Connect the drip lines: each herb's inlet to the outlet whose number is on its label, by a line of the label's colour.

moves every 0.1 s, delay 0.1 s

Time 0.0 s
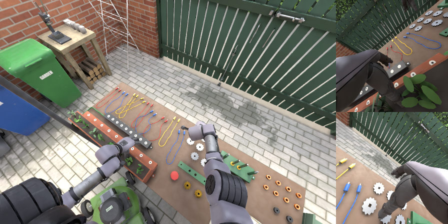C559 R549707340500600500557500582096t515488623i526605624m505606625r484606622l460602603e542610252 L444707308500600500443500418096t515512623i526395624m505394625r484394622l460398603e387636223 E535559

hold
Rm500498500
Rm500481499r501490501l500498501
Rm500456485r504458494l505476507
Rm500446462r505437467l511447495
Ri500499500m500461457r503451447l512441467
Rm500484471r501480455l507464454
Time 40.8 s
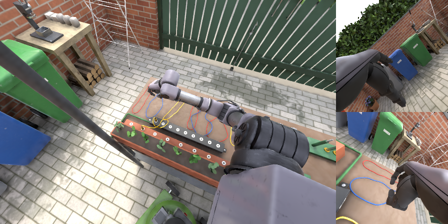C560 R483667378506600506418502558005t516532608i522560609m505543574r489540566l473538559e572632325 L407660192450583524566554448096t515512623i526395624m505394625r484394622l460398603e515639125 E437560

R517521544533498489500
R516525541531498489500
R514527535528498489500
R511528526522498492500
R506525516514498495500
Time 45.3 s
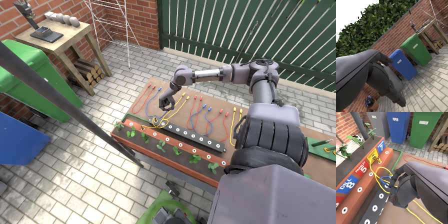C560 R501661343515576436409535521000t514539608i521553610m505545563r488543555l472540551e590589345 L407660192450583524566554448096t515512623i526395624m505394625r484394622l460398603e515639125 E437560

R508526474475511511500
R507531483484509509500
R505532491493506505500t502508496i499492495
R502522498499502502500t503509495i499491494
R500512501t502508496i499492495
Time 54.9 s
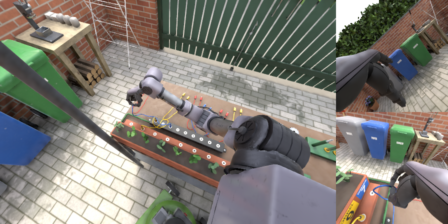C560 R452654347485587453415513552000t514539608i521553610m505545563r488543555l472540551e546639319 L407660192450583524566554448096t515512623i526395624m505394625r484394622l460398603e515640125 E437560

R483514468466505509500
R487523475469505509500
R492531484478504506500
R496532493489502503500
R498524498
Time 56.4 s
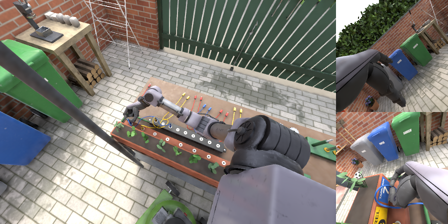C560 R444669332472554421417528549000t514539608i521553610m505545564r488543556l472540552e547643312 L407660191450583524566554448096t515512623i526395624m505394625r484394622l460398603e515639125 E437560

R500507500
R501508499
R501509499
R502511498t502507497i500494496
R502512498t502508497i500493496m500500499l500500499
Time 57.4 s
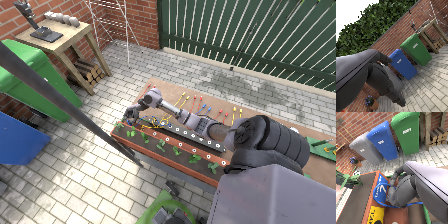C560 R444673332472555421417527549000t517538607i521553610m505545563r488543556l472540551e546644310 L407660192450583524566554448096t515512623i526395624m505394625r484394622l460398603e516640125 E437560

R501496501
hold
Rt501507496i499492495
Rt502508496i499491494
Rt502509496i499490494
Rt502510495
R500500501t502508496i499492495m500500501r500500501l500500501
Rt502501498i500498497m500499505r500499505l500499504
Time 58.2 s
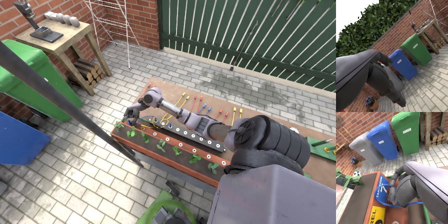C560 R444672332472555421417528549000t514540608i521553610m505545563r488543555l472540551e546644311 L407660191450583524566554448096t515512623i526395624m505394625r484394622l460398603e515639125 E437560

Rt501495500i500505499m500500506l500500506
R500500502t501493500i501507499m500499508r500497507l501498507
R502494504t501493500i501507500m500500507r500498507
R503487508t500496500i500503500
R508481520507499497500t500499500m500500502
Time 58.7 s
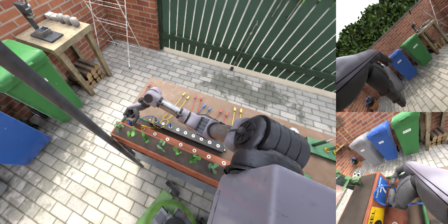C560 R444672333472555421417528549004t516533608i522560609m505543572r489540564l473538559e546643312 L407660191450583524566554448096t515512623i526395624m505394625r484394622l460398603e515639125 E437560

R513477537517499493500
R517478549526498490500
R519486553530498489500
R519495552532498488500
R518501551532497488500
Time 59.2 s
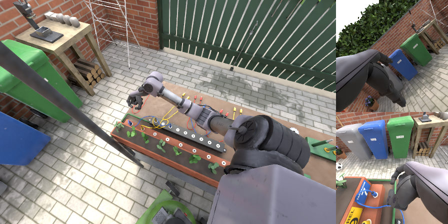C560 R452663353482580443419521555005t516532608i522561609m505544574r489540566l473538559e546637321 L407660192450583524566554448096t515512623i526395624m505394625r484394622l460398603e515639125 E437560

R517504551533497488500
R517508551533498487500
R517511548533498487500
R516515547533498487500
R516518547533498488500
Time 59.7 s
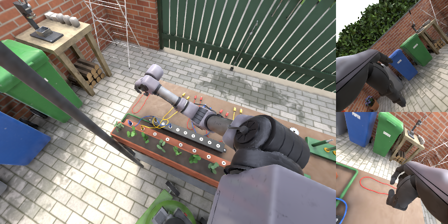C560 R461666382503600496420505559005t516532608i522561609m505544574r489540566l473538559e541637321 L407660192450583524566554448096t515512623i526395624m505394625r484394622l460398603e515639125 E437560

R516521546533498488500
R515524543532498488500
R513526538530498488500
R510527530524498491500
R506525519515498494500
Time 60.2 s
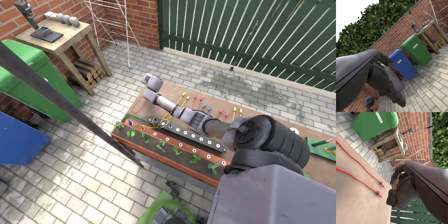C560 R470675408523584550417489555005t516532608i522561609m505544574r489540566l473538559e538640315 L407660191450583524566554448096t515512623i526395624m505394625r484394622l460398603e515639125 E437560

R503521511508498497500
R501514504
R501507500
hold
hold
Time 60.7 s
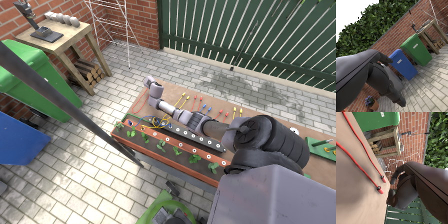C560 R472683414525575562415486552005t516532608i522561609m505544574r489540566l473538559e536640315 L407660192450583524566554448096t515512623i526395624m505394625r484394622l460398603e515639125 E437560

R499501500
hold
hold
R500502500
R500510499
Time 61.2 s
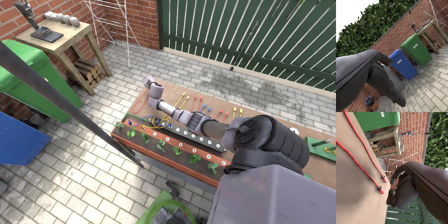C560 R472684414525575562415486552005t516532608i522561609m505544574r489540566l473538559e536640315 L407660192450583524566554448096t515512623i526395624m505394625r484394622l460398603e515639125 E437560

R500519499t500502500i500499500
R500522499r500500499
R500519499t501505498i500496498m500500498r500501498l500500499
R500512500501500500500t500502500i500498500m500500501r500501500l500500501
R500507500t500503501i500496501m500500501r500500501l500500501
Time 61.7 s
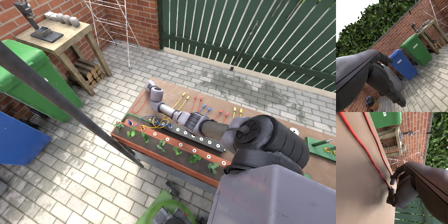C560 R472693413526575562415486552000t516536607i522558608m505544573r489540565l473538559e533640314 L407660192450583524566554448096t515512623i526395624m505394625r484394622l460398603e515639125 E437560

Rm500500501
R500501500t500503500i500496500
Rt500504500i500495500
Rt500500499i500499500
R501500500t501504498i500496498m500500499r500500499l500500499
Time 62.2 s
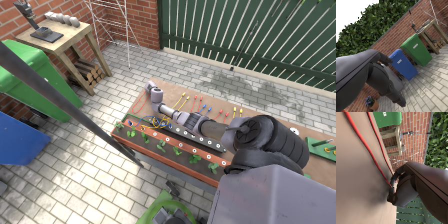C560 R472693413525574562415486551000t516538609i521554610m505544574r489540566l473538560e533639314 L407660192450583524566554448096t515512623i526395624m505394625r484394622l460398603e515639125 E437560

R502495500t501509495i499492495m500500497r500500497l500500497
R501486500i499491495
R500471500t501506497i500494497m500500497r500500497l500500497
R499461500t502505498i500495497m500500497r500500497
R500462500m500500497r500500497l500500498
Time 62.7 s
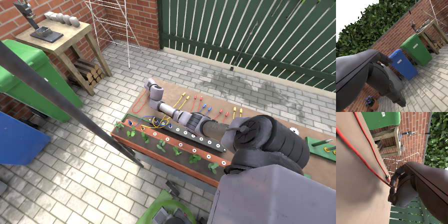C560 R472685413525574562415486551000t515539608i521553610m505544571r489540563l473538556e535640314 L407660191450583524566554448096t515512623i526395624m505394625r484394622l460398603e515639125 E437560

R500470500m500500497r500500497l500500498
R500481500m500500497r500501497l500500498
R500490500m500500497l500501498
R500497500m500500497r500501498
hold
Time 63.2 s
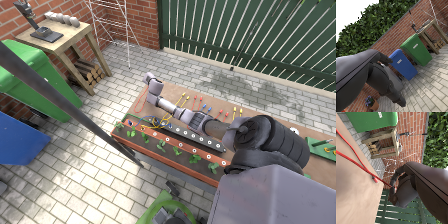C560 R472674413525574562415486551000t515539608i521554610m505544566r488541558l473538553e538640315 L407660192450583524566554448096t515512623i526395624m505394625r484394622l460398603e515639125 E437560

Rm500501498r500501499l500501499
hold
B499500500
B491500500
R500500500 B478499501
B463499502
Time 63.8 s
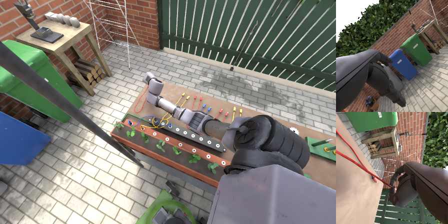C560 R472673414525574562416486552000t515539608i521554610m505545563r488542557l472539552e538640316 L407660192450583524566555448096t515512623i526395624m505394625r484394622l460398603e515640125 E437560

B451499503
B443498503
B439498503
B441498503
B448498503
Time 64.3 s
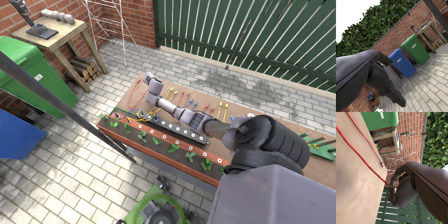C560 R472674413526574562415486552000t515539608i521554610m505545563r488542557l472539552e535640317 L407660192450583524566554448096t515512623i526395624m505394625r484394622l460398603e512639126 E437560

B459499502
B472499501
B489500500
hold
hold
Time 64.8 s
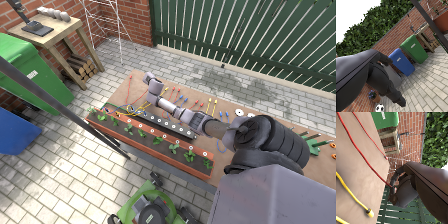C560 R472674413526574562415486551000t515539608i521554610m505545563r488542557l472539552e538640316 L407660191450583524566554448096t515512623i526395624m505394625r484394622l460398603e515639125 E437560

hold
hold
hold
hold
hold
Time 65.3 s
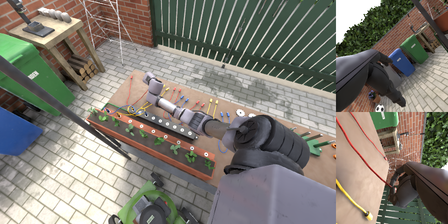C560 R472674413526574562415486552000t515539608i521554610m505545563r488542557l472539552e538640315 L407660192450583524566554448096t515512623i526395624m505394625r484394622l460398603e515639125 E437560

hold
R501497499497499500500
R501494498494499501500
R504489493488497501500
R508486486482494501500
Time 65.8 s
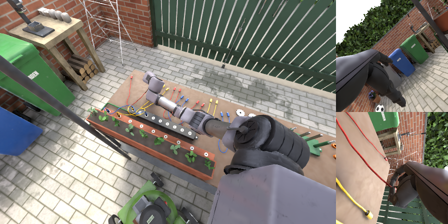C560 R472673412524578558415488551000t515539608i521554610m505545563r488542557l472539552e539640316 L407660192450583524566554448096t515512623i526395624m505394625r484394622l460398603e515639125 E437560

R513485477477492501500l500501499
R516486469473492501500t502506497i500494496r500501499
R519486463470491501500t502507497i500493496
R521487460470492500500t502508496
R523488456469493499500t502509496i499491495
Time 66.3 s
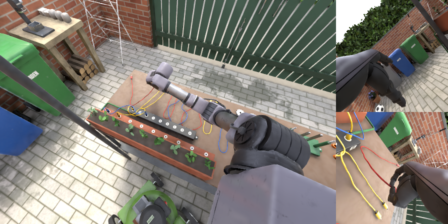C560 R480666396517596522408507539000t515539608i521554610m505545563r488543556l472540551e554634326 L407660191450583524566554448096t515512623i526395624m505394625r484394622l460398603e515639125 E437560

R523489454468494499500t502510495i499490494m500500499
R525490452468495499500
R526492452468497499500
R526493451468499499500
R526494449467501499500
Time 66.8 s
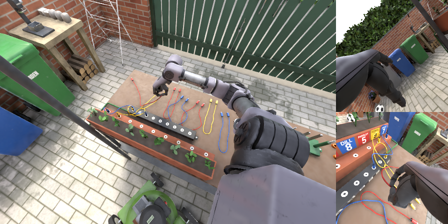C560 R492661369519593470406526521000t515539608i521553610m505545562r488543556l472540551e575616338 L407660192450583524566554448096t515512623i526395624m505394625r484394622l460398603e515639125 E437560

R525496451469504500500
R524499453471506501500
R523503455473508502500
R521508459475510504500
R519519464478513506500
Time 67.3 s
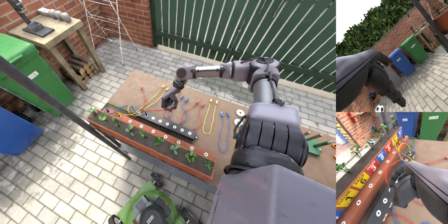C560 R505659343513567427407533513000t514539608i521553610m505545562r488543556l472540551e589589346 L407660192450583524566554448096t515512623i526395624m505394625r484394622l460398603e515639125 E437560

R518530469480515507500
R514535479488513506500
R508533489497509504500t502509496i499492495
R503522497t502508497
R501512500t502507497i500494496
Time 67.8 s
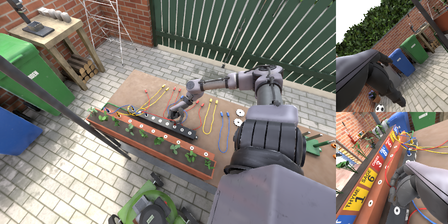C560 R511673330492549413407528525000t514539608i521553610m505545562r488543556l472540551e596593341 L407660191450583524566554448096t515512623i526395624m505394625r484394622l460398603e515639125 E437560

R500505501t502504498i500495497
Rm500500501
hold
hold
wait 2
R499500500
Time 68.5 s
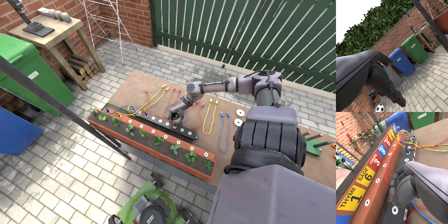C560 R511676331492550414407528525000t515539608i521553610m505545563r488543556l472540551e597598338 L407660192450583524566554448096t515512623i526395624m505394625r484394622l460398603e515639125 E437560

hold
hold
hold
R500502501500500501500
R500504501499500502500
R500506500499501502500
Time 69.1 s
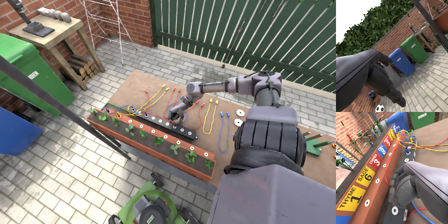C560 R511676331491550414407527525000t515539608i521553610m505545563r488543556l472540551e597599338 L407660192450583524566554448096t515512623i526395624m505394625r484394622l460398603e515639125 E437560

R500506499
R500507499
R500508500
R500508499
R501509499t501506498i499494497
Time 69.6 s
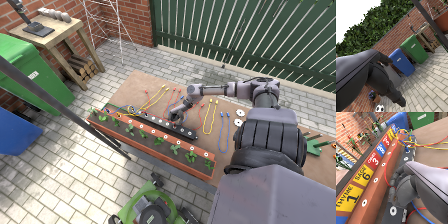C560 R510679331490549413407526526000t515538608i521553610m505545563r488543556l472540551e597604335 L407660192450583524566554448096t515512623i526395624m505394625r484394622l460398603e515639125 E437560

R502509499t501508497i500493496
R501509498t501509496
R501508498t501510496i500491495m500500499
R501506498t500511496i499491494
R501501499t500512496i499490494
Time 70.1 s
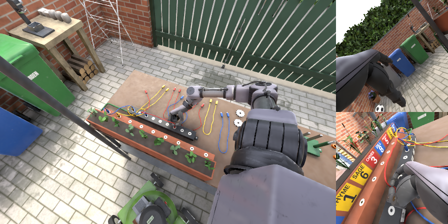C560 R510681330490549413407526525000t517537607i521553610m505545563r488543556l472540551e597607333 L407660192450583524566554448096t515512623i526395624m505394625r484394622l460398603e515640125 E437560

R500496500
R500496500
R500497500
Rt502509495i499491494
Rt502510495i499490494
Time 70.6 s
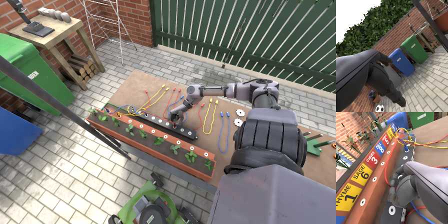C560 R511680331490549413407526526000t515539608i521553610m505545562r488543556l472540551e597605334 L407660192450583524566554448096t515512623i526395624m505394625r484394622l460398603e515639125 E437560

hold
R499500501t502506496i500494495m500500503r500499502l500499502
Rt501499499i500502498m500499506r500499505l500499504
R500500501t501494500i501507499m500499510r500498509l501497506
R501498503t501493500i501507500m500499508r500498507l501498506
R501491506t501494501m500500505r500499505
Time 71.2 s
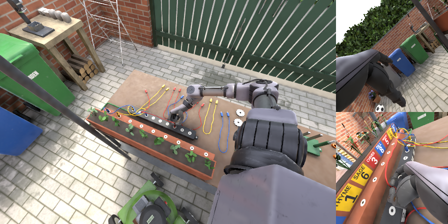C560 R510680331490549413407526526000t515537608i522556608m505543569r488541561l473538555e597605334 L407660191450583524566554448096t515512623i526395624m505394625r484394622l460398603e515639125 E437560

R499484510502499500500
R492477523511497501500t500499500
R484475535520495503500t500501500
R477478541527493504500
R473485541530492504500
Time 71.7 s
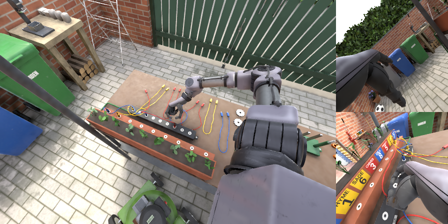C560 R507672341492561421405520525006t516532608i522561609m505543574r489540566l473537559e594592342 L407660192450583524566554448096t515512623i526395624m505394625r484394622l460398603e515639125 E437560

R472492537529493504500
R472496536528493504500
R472499535528493504500
R470501537530493505500
R469503536531493505500
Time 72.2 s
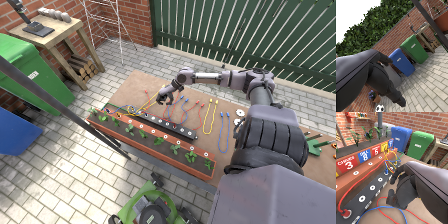C560 R495668360495590457402504518005t516533609i522561609m505543574r489540566l473537559e589601341 L407660192450583524566554448096t515512623i526395624m505394625r484394622l460398603e515639125 E437560

R468505537532493504500
R468508536532493504500
R467511536533493504500
R468513535533493504500
R468516534532492504500
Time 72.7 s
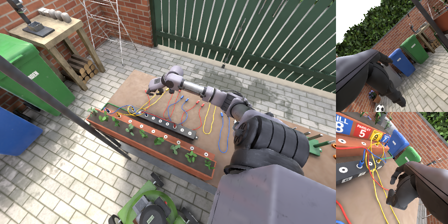C560 R479670382489599509401489503005t516533609i522561609m505543574r489540566l473537559e573626331 L407660192450583524566554448096t515512623i526395624m505394625r484394622l460398603e516640125 E437560

R470519531531492504500
R472522529529493504500
R479523521522496503500
R485522513514497502500
R492517506
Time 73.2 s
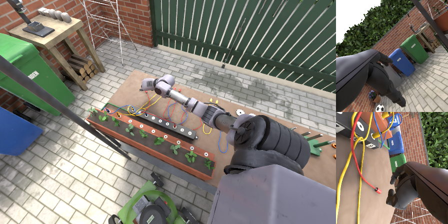C560 R463678401478580556403485482005t516533609i522561609m505543574r489540566l473537559e553637322 L407660191450583524566554448096t515512623i526395624m505394625r484394622l460398603e516640125 E437560

R497511502502500500500
R499505500
hold
hold
R500500500
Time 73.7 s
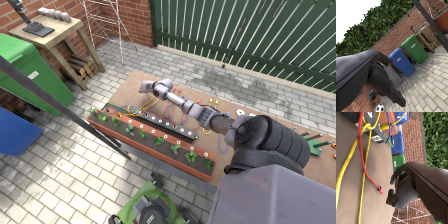C560 R460684403476574563403486480005t516533609i522561609m505543574r489540566l473537559e548638321 L407660192450583524566554448096t515512623i526395624m505394625r484394622l460398603e515639125 E437560

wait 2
R500511499
R500520499t500501500i500499500
R500523499t500502499
R500518500t500504498i500496498m500500498r500500498l500501499
R500513500t500502500i500498500m500500501r500499500l500500501
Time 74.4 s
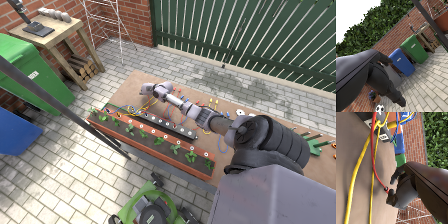C560 R460690403476574562403486480003t516533608i522560609m505543574r489540566l473537559e546638320 L407660191450583524566554448096t515512623i526395624m505394625r484394622l460398603e515639125 E437560

R500508499t500503501i500496501m500500501l500500501
Ri500497501r500500501
Rt500503500i500496500
Rt500504500i500495500
Rt500500499i500499500
